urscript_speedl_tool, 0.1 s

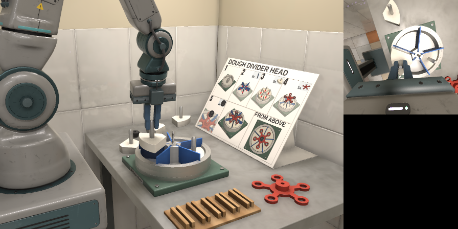R -53 287 842, -6 98 17, 95 0 31, 13. Base. Camera 1257, 0 30 96, 100 0 0

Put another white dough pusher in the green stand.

speedl(in_tool([0.000, 0.006, 0.023, 0.00, 0.00, 0.00]), a=5)
rq_move(255)
set_base([0.000, 0.000, 0.00])
